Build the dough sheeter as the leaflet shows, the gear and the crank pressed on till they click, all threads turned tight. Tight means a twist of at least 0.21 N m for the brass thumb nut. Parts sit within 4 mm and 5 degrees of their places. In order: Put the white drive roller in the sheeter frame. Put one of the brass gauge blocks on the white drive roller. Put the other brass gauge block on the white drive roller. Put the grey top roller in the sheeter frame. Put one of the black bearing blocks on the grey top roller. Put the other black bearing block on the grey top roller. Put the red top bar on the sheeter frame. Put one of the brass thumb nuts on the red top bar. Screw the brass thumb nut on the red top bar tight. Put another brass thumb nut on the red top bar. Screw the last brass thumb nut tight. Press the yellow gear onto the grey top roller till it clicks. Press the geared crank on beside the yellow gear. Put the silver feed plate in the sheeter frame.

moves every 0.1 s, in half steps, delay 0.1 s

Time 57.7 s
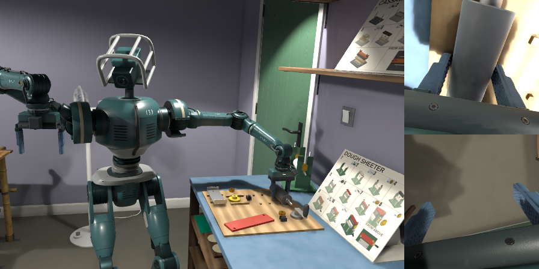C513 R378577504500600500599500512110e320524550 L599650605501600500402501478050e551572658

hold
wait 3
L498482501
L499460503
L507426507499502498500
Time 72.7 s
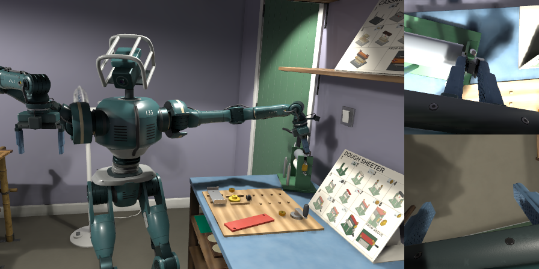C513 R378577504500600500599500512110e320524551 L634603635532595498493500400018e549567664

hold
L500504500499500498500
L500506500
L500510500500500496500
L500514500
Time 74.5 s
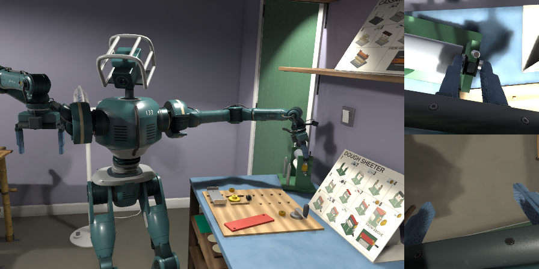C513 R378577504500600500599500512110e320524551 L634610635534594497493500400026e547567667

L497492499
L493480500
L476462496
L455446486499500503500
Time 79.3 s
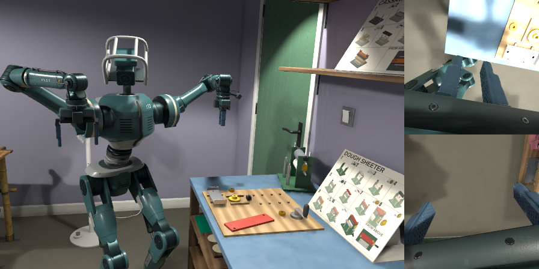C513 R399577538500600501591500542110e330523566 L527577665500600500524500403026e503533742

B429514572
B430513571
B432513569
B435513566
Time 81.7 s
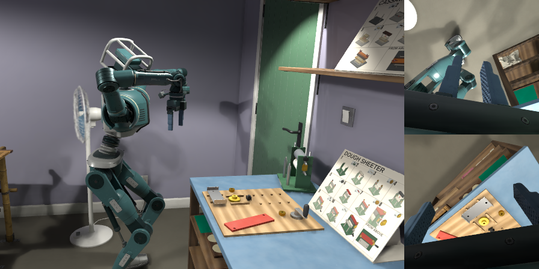C513 R486577626499600500525500597110e428524591 L469577805500600500590500457026e401533835

B556507579
B554506576
B550505571
B546505565
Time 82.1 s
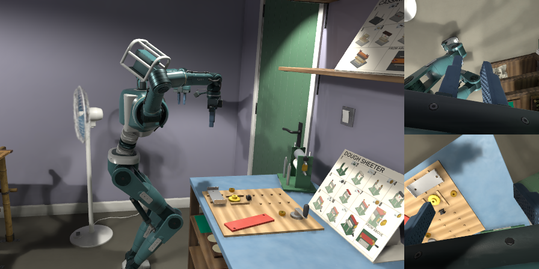C513 R525577655499600500503500600110e475523606 L468577825500600500598500479026e394533839

L500500500 B540504557
B534503548
B527502538
B519501526
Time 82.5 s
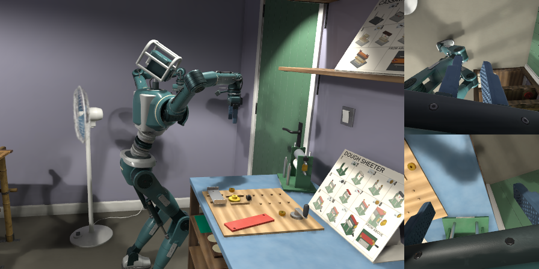C513 R548577680499600500487500599110e504523622 L465578839500600500600500495026e390533841

B510500515
hold
hold
hold
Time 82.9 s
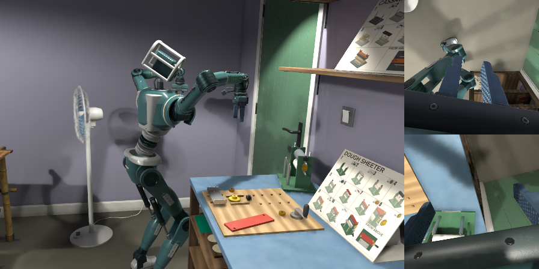C513 R553577686499600500483500599110e509524625 L463577842500600500600500499026e389533841

hold
hold
hold
R500508486498492501500
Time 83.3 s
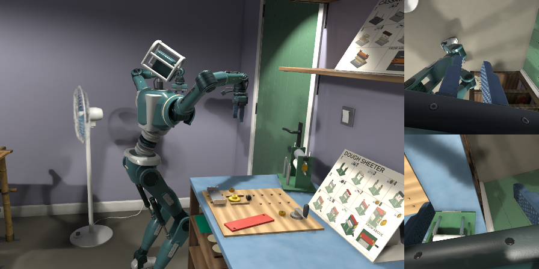C513 R553577686500600500483500599110e509524625 L463577842500600500600500498026e389533841

R501516468497482502500
R503530438493468504500
R504544414492456505460
R505552401489446509460e488580448
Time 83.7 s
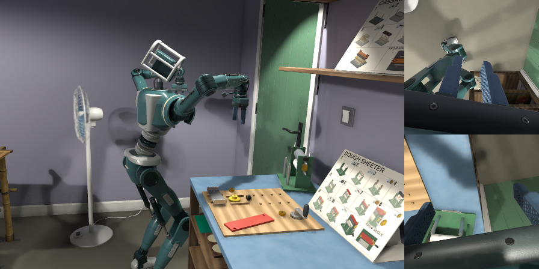C513 R553581677498600497467502594110e508534618 L463577842500600500600500498026e389533841

R506554396488442510460e469544463
R507552393487442509460e455512474
R506552391487442506460e449500480
R506554391488442508460
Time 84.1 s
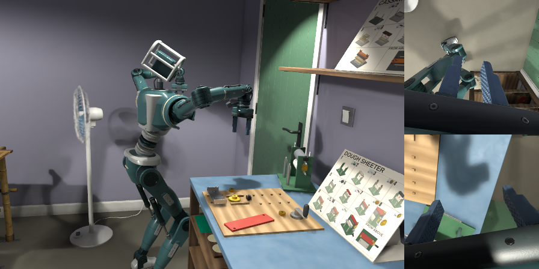C513 R555592655495599488431505572074e500540611 L463577842500600500600500498026e389533841

R508554390487442509466
R508552390487442509500
R508550390488442508500
R508552390488442508500
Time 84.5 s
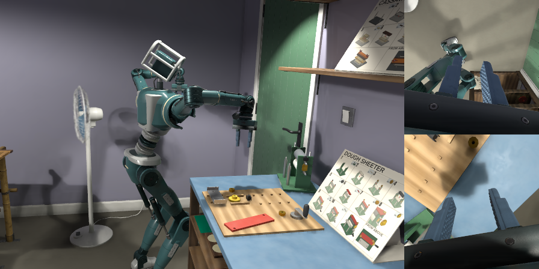C513 R557604633496598479407505538038e492539609 L463577842500600500600500498026e389533841

R509554392487444506500
R508560397487448506500
R507568405490454507500
R506580425493468504500
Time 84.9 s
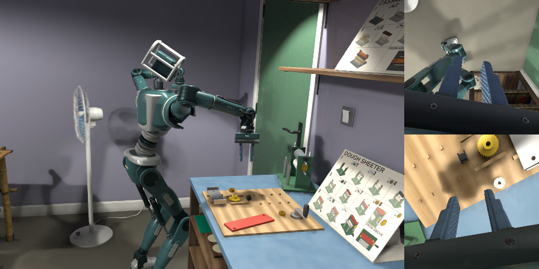C513 R558616612501596471400501499036e489539608 L463577842500600500600500498026e389533841

R506586444497482502500
R503570465497492499500
R501546480
R501520490
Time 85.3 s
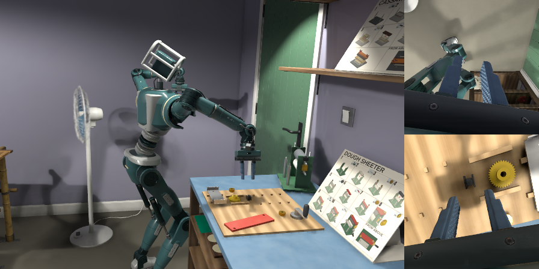C513 R560632601504595469401500487036e493543608 L463577842500600500600500498026e389533841

R501506497
hold
hold
R502510496
R505522492
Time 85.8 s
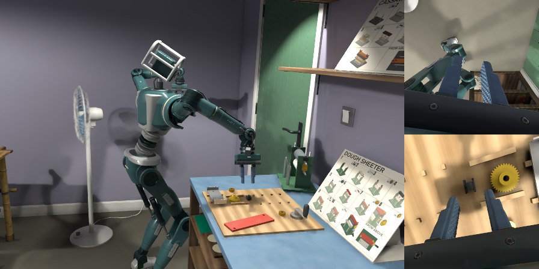C513 R560634600504595469401500487036e494544608 L463577842500600500600500498026e389533841

R507542488500502500500
R509554485
R507554486502502499500
R504544488
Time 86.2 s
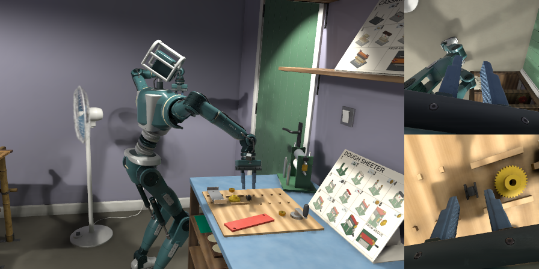C513 R561643598504595469401500488036e499548608 L463577842500600500600500498026e389533841

R501528490
R500516493
R501508497
hold
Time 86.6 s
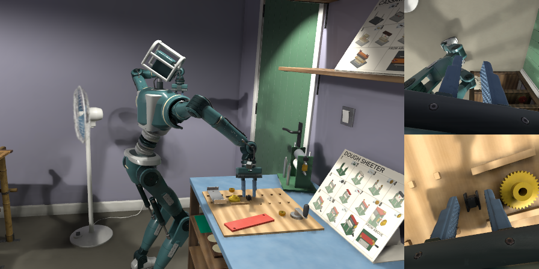C513 R562648596504595470401501489036e500550608 L463577842500600500600500498026e389533841

hold
R500498500500500500472
hold
hold
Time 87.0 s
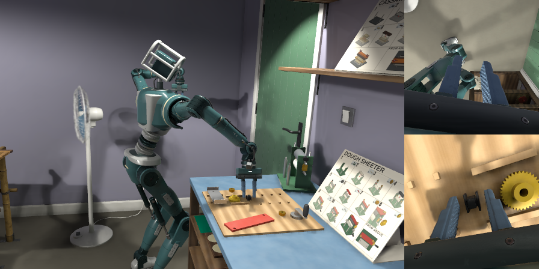C513 R562649596504595470401501489029e500550608 L463577842500600500600500498026e389533841

hold
hold
hold
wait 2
R500482500
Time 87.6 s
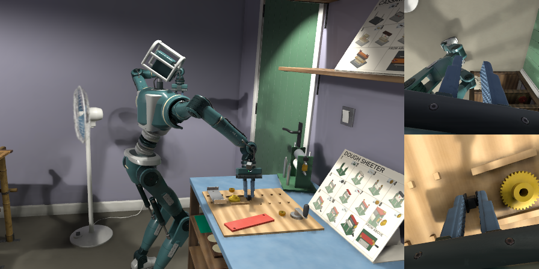C513 R562648596504595470401501489019e500550608 L463577842500600500600500498026e389533841

R502458503
R511428514500494500500
R525412527500488500500
R547420546498476501500
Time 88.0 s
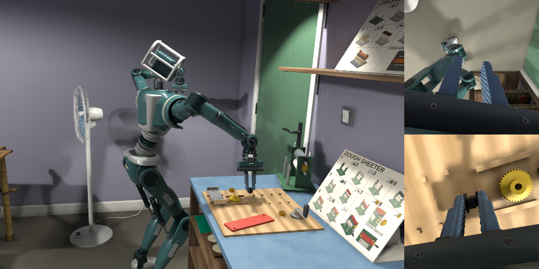C513 R564635599506595470401501484019e496546608 L463577842500600500600500498026e389533841

R564438566498468501500e516520499
R574452578500462500500
R578456580500460500500
R577460581500460500500
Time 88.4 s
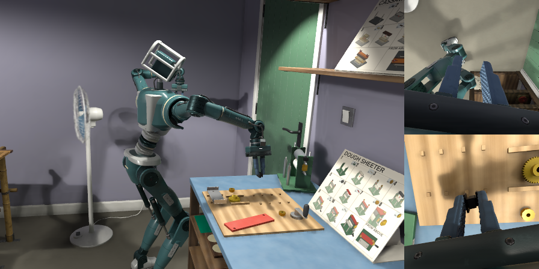C513 R578623614513595472409500459019e502551608 L463577842500600500600500498026e389533841

R577460581500460500500
R577460581500460500500
R577458581500462500500
R577458581500462500500
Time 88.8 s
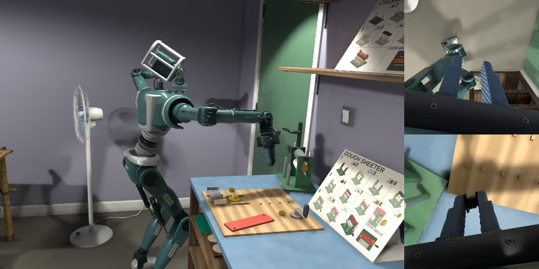C513 R594614631520595477424500435019e515564612 L463577842500600500600500498026e389533841

R577460581500462500500
R577460581499460498500e581564569
R578458583499460498500
R576456584499460498500
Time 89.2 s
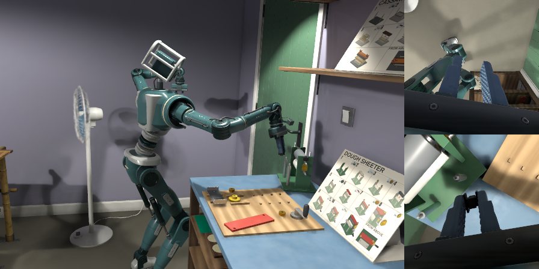C513 R610606648526595484446500416019e532578627 L463577842500600500600500498026e389533841

R576458584499460498500
R575458583499460498500
R575458583499460498500
R574460581499460498500
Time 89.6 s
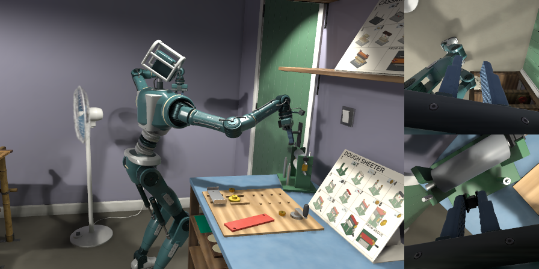C513 R626597666529595492473500404019e546577647 L463577842500600500600500498026e389533841

R571468576499464498500
R547496551499476498500
R522522524499488498500
R508526502
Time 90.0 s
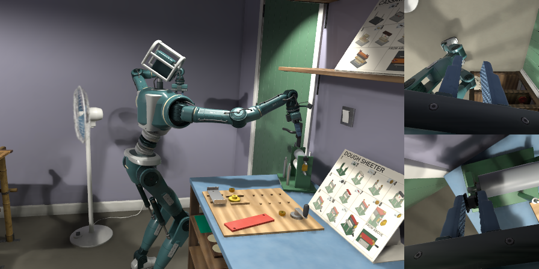C513 R636595677530595497491500400019e551571662 L463578842500600500600500498026e389533841

hold
hold
R500500500
hold
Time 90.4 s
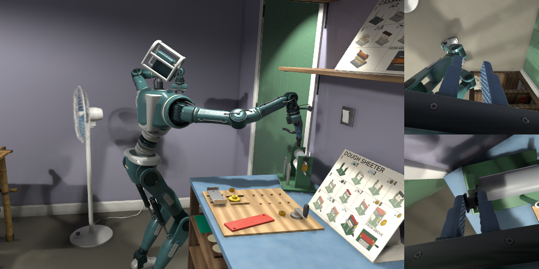C513 R636596677531595497492500400019e551571662 L463577842500600500600500498026e389533841

R503506501502500499500
R506510501503500498500
R504522500503500498500
R502532499
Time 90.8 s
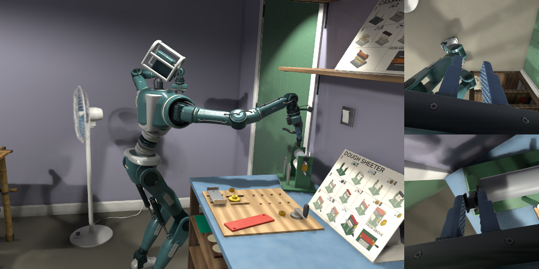C513 R637599677532595499492502400019e551573661 L463577842500600500600500498026e389533841

R500536500
R501534502
R501530502
R500524500
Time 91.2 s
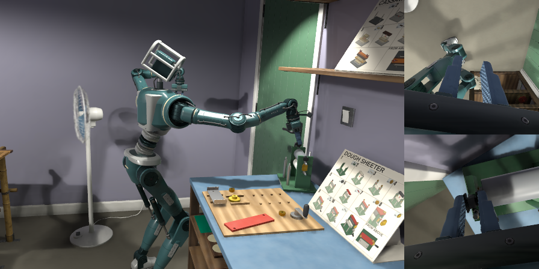C513 R637606678532595499492502400019e550577659 L463577842500600500600500498026e389533841

R500518500
R500524500
R500526500
R500528500
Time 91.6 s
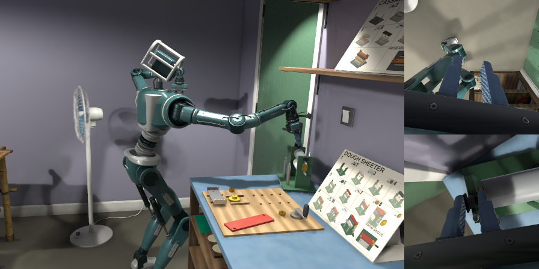C513 R637606678534594499492502400019e550578659 L463577842500600500600500498026e389533841

hold
hold
R500522500
R500514500
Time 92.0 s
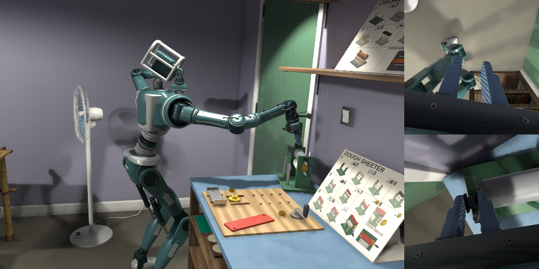C513 R637606678534594499492502400019e550578659 L463578842500600500600500498026e389533841

R500502500
R499488498
R499482498
R500480500
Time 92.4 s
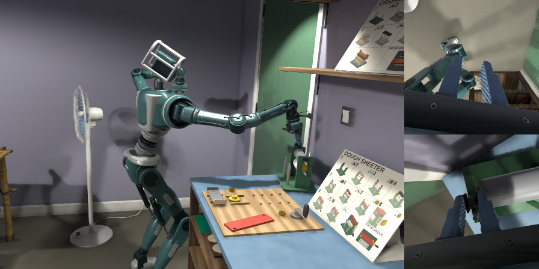C513 R637604677532595499492502400019e551576659 L463577842500600500600500498026e389533841

hold
hold
R500500500
hold
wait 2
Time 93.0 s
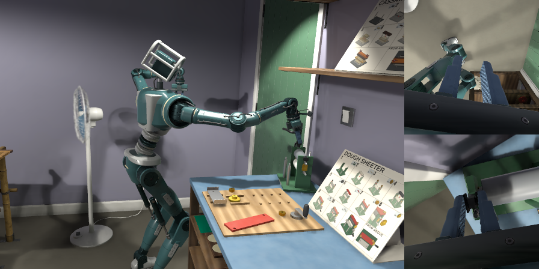C513 R637603677532595499492502400019e551575660 L463577842500600500600500498026e389533841

R500502500502500499500
R500506500501500497500
R501510497501500497500
R502514499501500497500
R500518500
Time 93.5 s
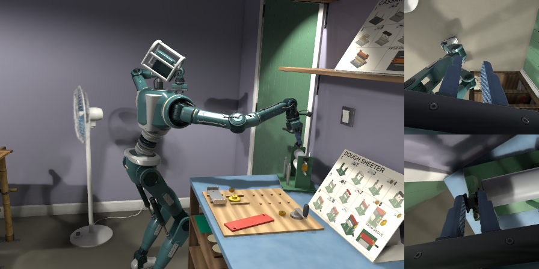C513 R637604677533594500492503400019e550577658 L463577842500600500600500498026e389533841

R500520500
R500518500
R500522500
R500526500
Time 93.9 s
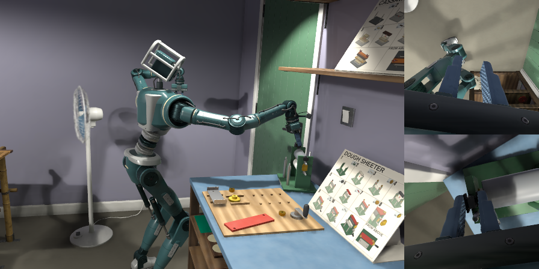C513 R637606677535594500492503400019e550579657 L463577842500600500600500498026e389533841

R502520499
R500502500
hold
hold
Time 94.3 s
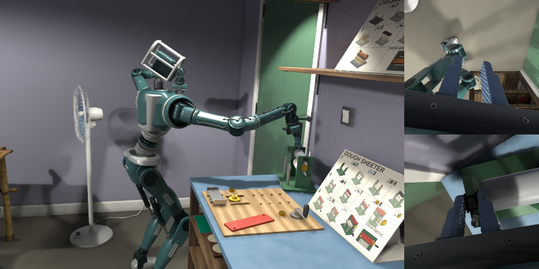C513 R637610677534594500492503400019e550580657 L463577842500600500600500498026e389533841

hold
R500500500499500498510
R500500500499500498508
R500500500500500500500
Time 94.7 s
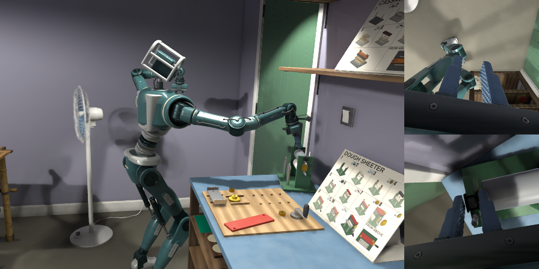C513 R637610677535594499492502400027e549580657 L463577842500600500600500498026e389533841

hold
R498498501
R494486502
R486470500
R467448500
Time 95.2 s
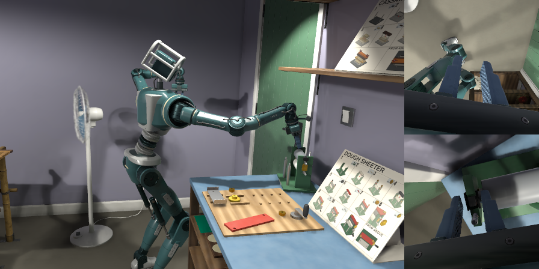C513 R636608677534594499492502400027e549579656 L463577842500600500600500498026e389533841

R446438501
R425464501e473506436
R412500500
R426518500
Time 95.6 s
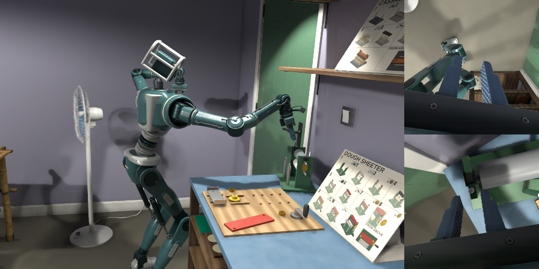C513 R624599678535594499492502400027e544581644 L463577842500600500600500498026e389533841

R451516501501500502500
R477510501
hold
hold
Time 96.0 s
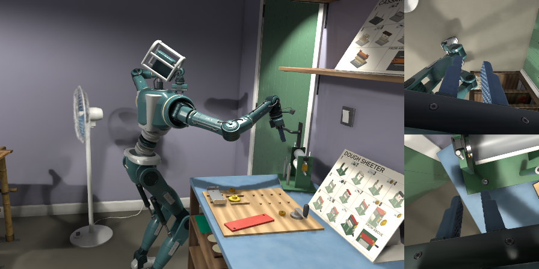C513 R615601678535594499492502400027e541582639 L463577842500600500600500498026e389533841

B499500499
R498500501 B492496495
B479488488
B465481481
